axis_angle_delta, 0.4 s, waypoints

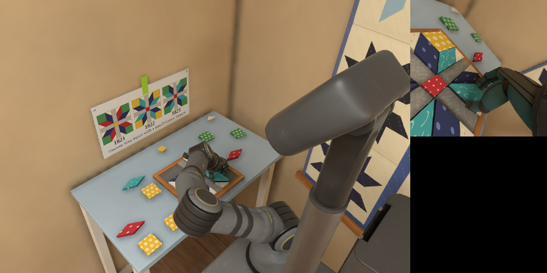R 397 -119 862, 0 0 -100, 5 -100 0, 35, tips 13 15 105, 18 63 105, 4 63 105. Base. Camera -133 481 1691, 55 -55 -63, -70 -71 1

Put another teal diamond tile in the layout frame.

position: 0.0 -0.1 -0.6; rotation: -0.02 0.69 -0.72 0.7; gripper: 2.0; thumb: 0.0 0.8 -0.1; index: 0.0 -0.5 -0.1; middle: 0.0 -0.3 -0.1
base: 0.0 0.0 0.0
